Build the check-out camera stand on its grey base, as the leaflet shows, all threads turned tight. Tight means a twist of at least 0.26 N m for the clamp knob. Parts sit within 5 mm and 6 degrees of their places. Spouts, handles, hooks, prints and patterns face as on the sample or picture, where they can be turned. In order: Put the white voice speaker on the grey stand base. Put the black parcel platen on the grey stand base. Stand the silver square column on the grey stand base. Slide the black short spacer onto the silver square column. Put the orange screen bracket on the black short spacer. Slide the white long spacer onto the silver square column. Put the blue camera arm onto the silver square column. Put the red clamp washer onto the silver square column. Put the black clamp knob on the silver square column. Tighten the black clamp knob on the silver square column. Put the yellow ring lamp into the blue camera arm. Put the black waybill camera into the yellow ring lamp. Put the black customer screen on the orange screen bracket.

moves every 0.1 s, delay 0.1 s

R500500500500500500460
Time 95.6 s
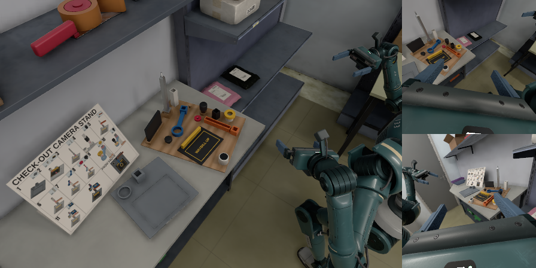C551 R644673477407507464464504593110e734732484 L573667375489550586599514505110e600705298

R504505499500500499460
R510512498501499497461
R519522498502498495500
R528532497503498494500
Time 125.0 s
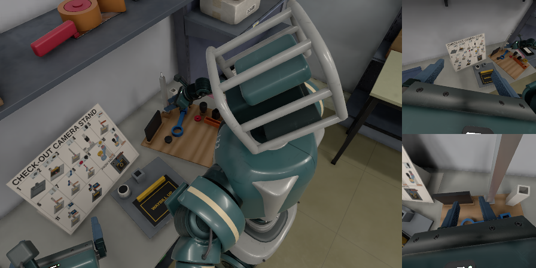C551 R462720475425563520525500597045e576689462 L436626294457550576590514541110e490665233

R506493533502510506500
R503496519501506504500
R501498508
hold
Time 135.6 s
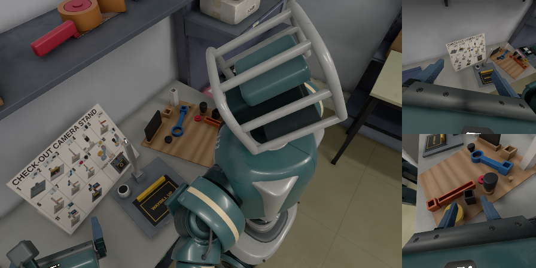C551 R525738492442562447432499573054e596678463 L436626294457550575590514541110e489665233

R485515485
R484517485
R486514488
R491509491
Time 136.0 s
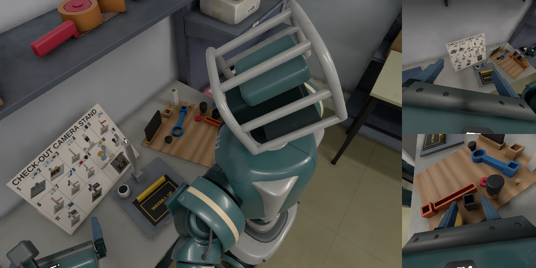C551 R519744487443562446431500573054e594681462 L436626294457550575590514541110e489665233

R496504496
hold
hold
R500500500500500500469
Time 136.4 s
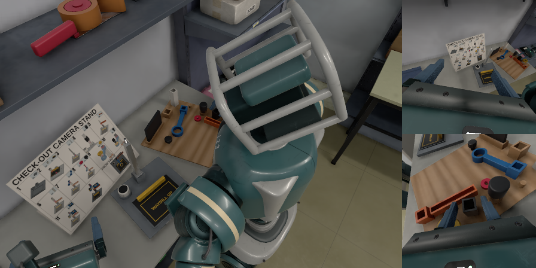C551 R517746484443562446431500573054e593683462 L436626294457550575590514541110e489665233

hold
hold
hold
hold
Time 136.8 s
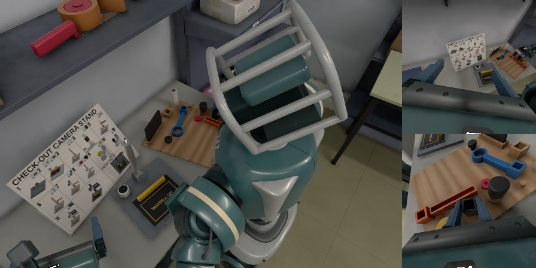C551 R517746484443562446431500573030e593683462 L436626294457550575590514541110e489665233

hold
R500499501
R500492501
R499483500
R499480499
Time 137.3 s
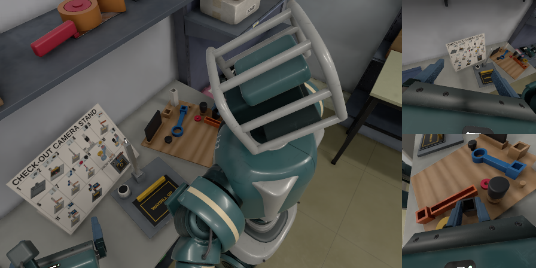C551 R517745484443562446431500573030e594682462 L436626294457550575590514541110e489665233

R497481497
R491480491
R484477484e506487503
R477474477500499501500
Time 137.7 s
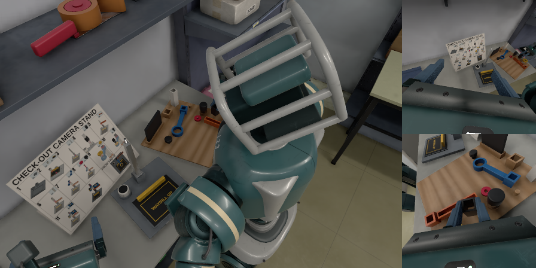C551 R515736482443562447431500573030e597678463 L436626294457550575590514541110e489665233

R472471471
R470471468
R469471468
R468472468
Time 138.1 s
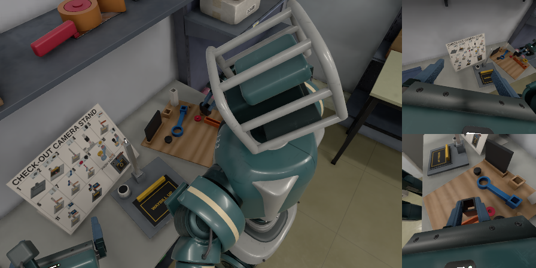C551 R502723469443562446431499572030e597673465 L436626294457550575590514541110e490665233

R468473467
R468473467
R468473468500499500500
R468474468
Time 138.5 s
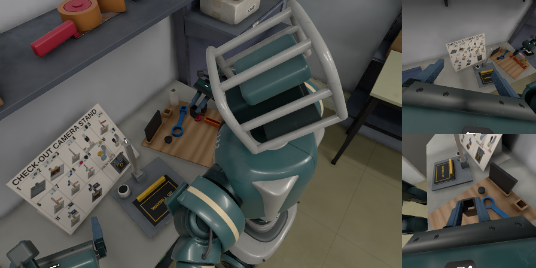C551 R489713456443562446431499572030e593674466 L436626294457550575590514541110e490665233

R468474467
R468474466
R468473466
R468474466
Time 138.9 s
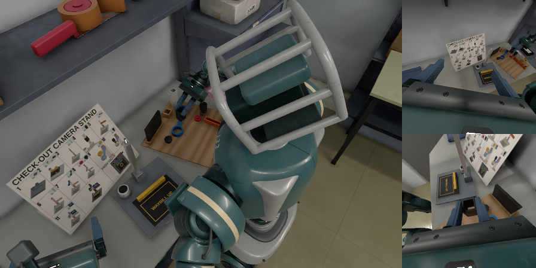C551 R475701441443562445430499572030e580677468 L436626294457550575590514541110e490665233

R468475467
R467475467500500500500
R468475466
R468476466
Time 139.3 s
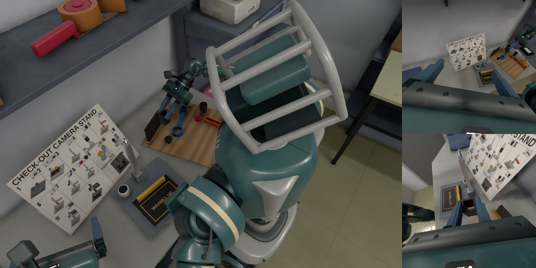C551 R459689425444562445430499571030e558677468 L436626294457550575590514541110e490665233

R468477466
R467476466
R467477466500499500500
R468479466
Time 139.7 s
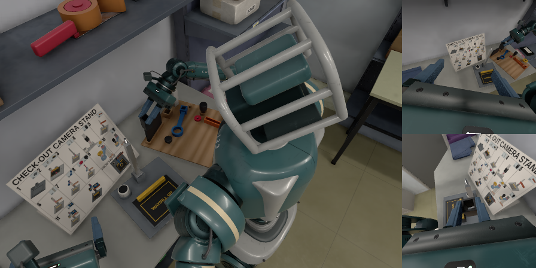C551 R447680412444562445430500571030e543674465 L436626294457550575590514541110e490665233

R469482467
R476488474500500501500
R484494482
R492498492
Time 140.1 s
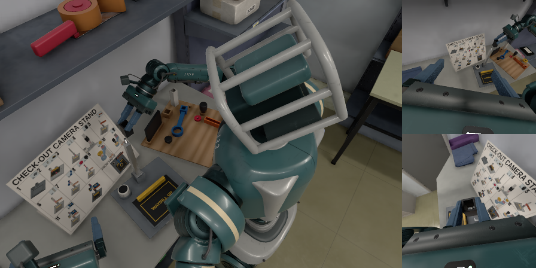C551 R434672398444562444429500571030e526669458 L436626294457550575590514541110e490665233

hold
hold
hold
R500502500
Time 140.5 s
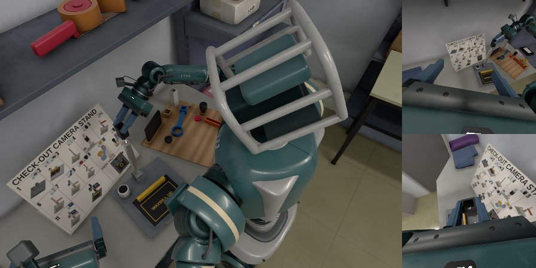C551 R432672396444561444429499571030e524668456 L436626294457550575590514541110e490665233

R500505500499499499500
R500509500
R500512500
R500513501
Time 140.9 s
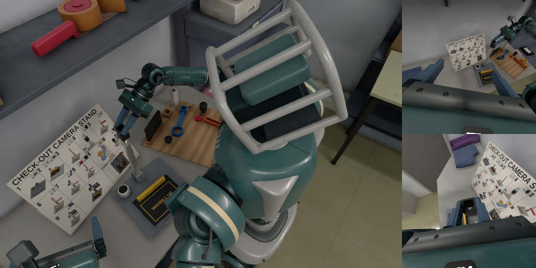C551 R432676396445561443429501570030e525670456 L436626294457550575590514541110e490665233

R500513500
R500519500
R500527500
R500533501
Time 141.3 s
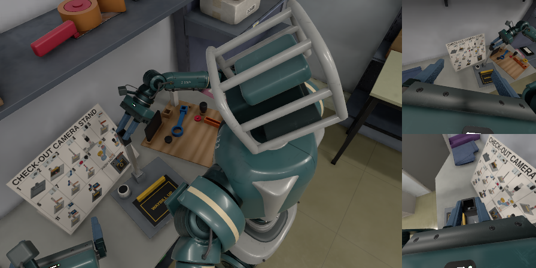C551 R432682396445561443429501570030e526673455 L436626294457550575590514541110e490665233

R500535501
R500536500
R500536500
R500536500
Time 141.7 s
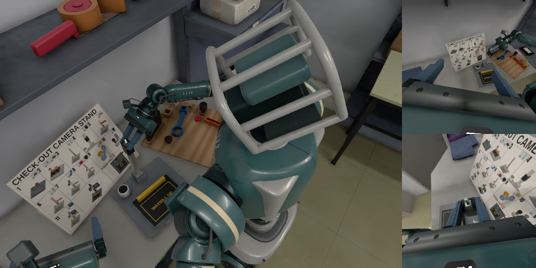C551 R432698396445561443429501570030e529680454 L436626294457550575590514541110e490665233

R500536500
R500535499
R500535500
R500536500
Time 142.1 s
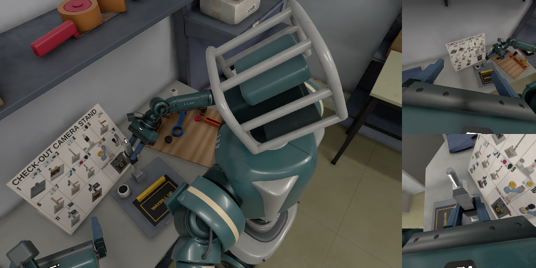C551 R432713396445561443429501570030e532687451 L436626294457550575590514541110e490665233

R500536500
R500534500
R500531500
R500523500
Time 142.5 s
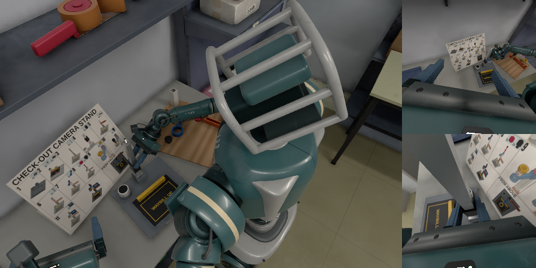C551 R431729397445562443429501570030e533693447 L436626294457550575590514541110e490665233

R500515500
hold
R500502500
hold
R500501500500500500500
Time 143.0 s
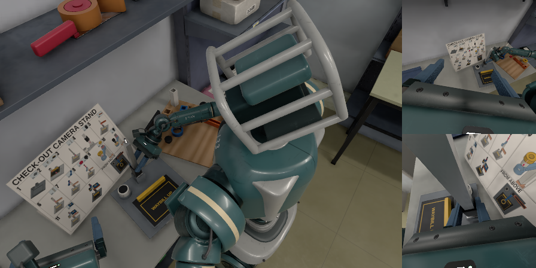C551 R431734397445561444429500570030e534695445 L436626294457550575590514541110e490665233

R500501500500500500525
hold
R500501500
hold
hold
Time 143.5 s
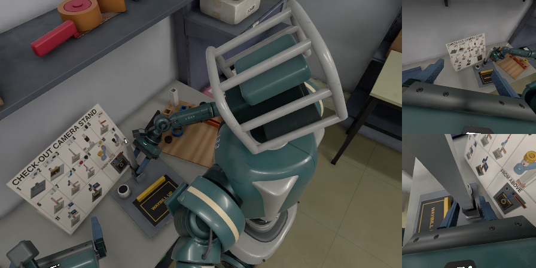C551 R431734397445561444429500570055e534695445 L436626294457550575590514541110e490665233

hold
R501499501
R505494505
R511488511
R516484517500499500500
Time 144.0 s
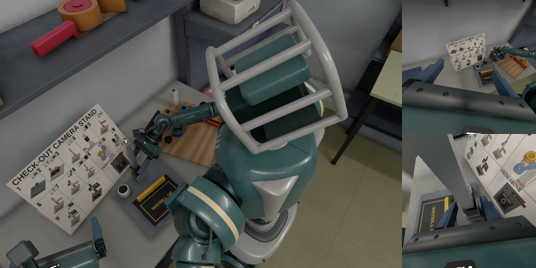C551 R432733397445561444429500570055e535695446 L436626294457550575590514541110e490665233

R519483520501497499500
R519490517502492498500
R517498512502488498500
R517503512503485497500
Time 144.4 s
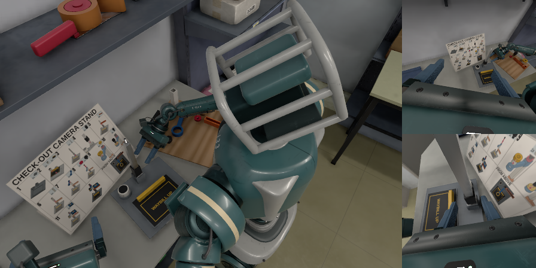C551 R441727405451564441423500564055e541691453 L436626294457550576590514541110e490665233

R519504513504482497500
R521504515505481497500
R522504516505481498500
R522504517505482498500
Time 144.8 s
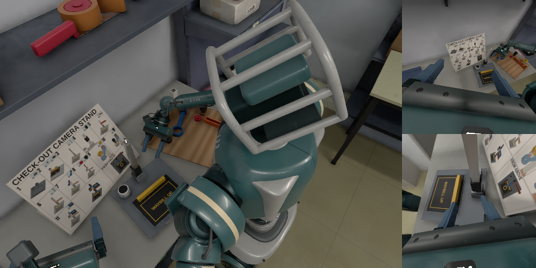C551 R448729410467569435411500545055e540689455 L436626294457550575590514541110e490665233

R523505517505482498500
R524505518506482498500
R524505519506481499500
R524505520506481499500
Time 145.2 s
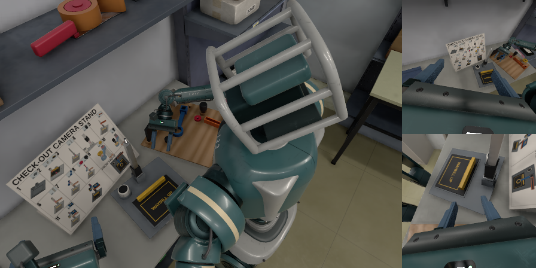C551 R460731419490575435401500516055e540684458 L436626294457550575590514541110e490665233

R525505521506482499494
R527505522506482500500
R527505524505482501500
R528506525505482501500
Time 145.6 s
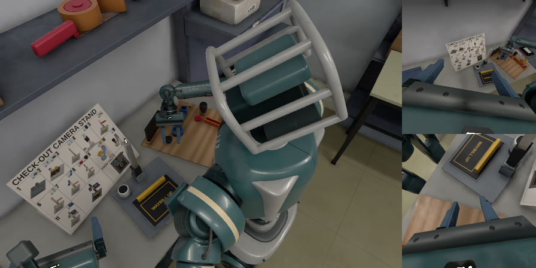C551 R470733427505580441400500492049e541681460 L436626294457550575590514541110e490665233

R529506526506482501500
R531506528506481502500
R533506530505482502500
R534506532505482502500
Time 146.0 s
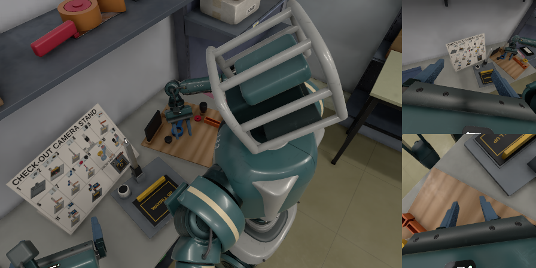C551 R482735438519585451407500465049e546679464 L436626294457550576590514541110e490665233

R535507533505482502500
R536507533505482503500
R535507533504482503500
R534507532504481503500
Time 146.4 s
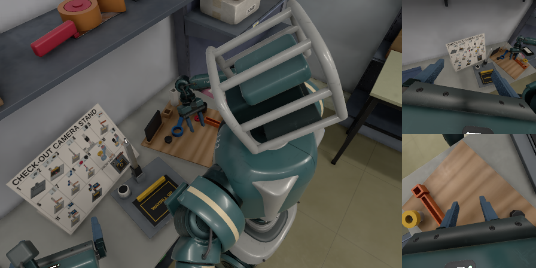C551 R498738452527589464419500441049e556675468 L436626294457550576590514541110e490665233

R533506532504481504500
R531506530504482504500
R527505526503484504500
R519504519502487503500
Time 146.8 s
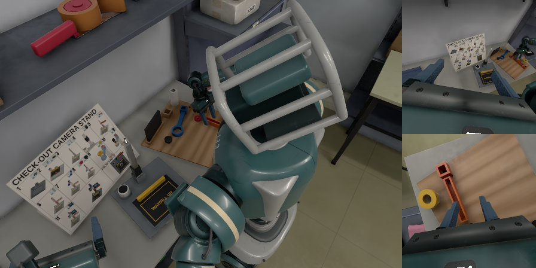C551 R514741467530593479441501419049e570671471 L436626294457550576590514541110e490665233

R511502512501491502500
R505501506501495501500
hold
hold
